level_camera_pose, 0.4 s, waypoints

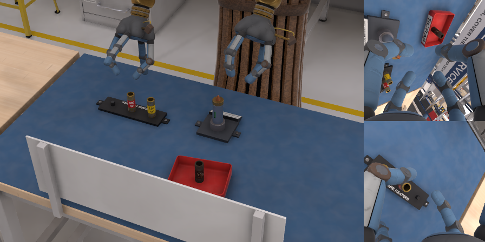R -208 1130 1579, -25 78 -58, -92 0 40, 46, tips 0 -33 179, 146 0 157, 0 33 178, -143 0 160. L 146 1070 1471, -35 77 -52, 68 -18 -72, 60, tips 0 40 179, 39 0 179, 0 -40 178, -40 -1 178. Camera 1307, -2 65 76, 100 3 0
R448782645475578442408500540046t500500500i500500500m500500500r500500500 L537768618465577448568482428060t500500500i500500500m500500500r500500500

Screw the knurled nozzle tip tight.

done
